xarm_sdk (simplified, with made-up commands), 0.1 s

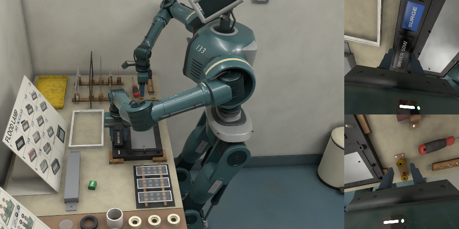R 303 -292 86, 1 0 -100, -1 -100 0, 44. L 420 14 53, 0 0 -100, -100 -1 0, 45. Base. Camera 428 1299 1124, -14 -79 -59, -99 13 7
right.set_servo_cartesian([302.7, -291.7, 85.5, 180.0, -0.7, -0.4])
right.set_gripper_position(342)
left.set_servo_cartesian([420.1, 14.0, 53.4, -179.9, 0.0, -89.6])
left.set_gripper_position(348)
base.move(0.0, 0.0, 0.0)

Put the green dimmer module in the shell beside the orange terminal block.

left.set_servo_cartesian([420.1, 14.0, 58.4, -180.0, 0.0, -89.6])
base.move(0.1, 0.0, 0.0)
